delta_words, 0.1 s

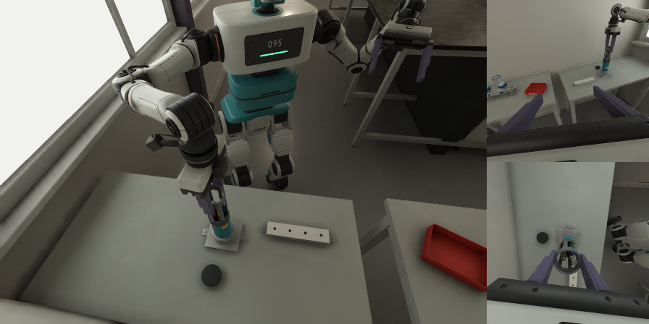R -91 478 272, 0 100 0, 27 0 96, 58. L 467 374 651, -35 42 -84, -93 -2 38, 128. Base. Camera 1487, -3 78 63, 100 4 0

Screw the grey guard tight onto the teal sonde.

R left 1 cw 12 open 15 L right 0 B500500500
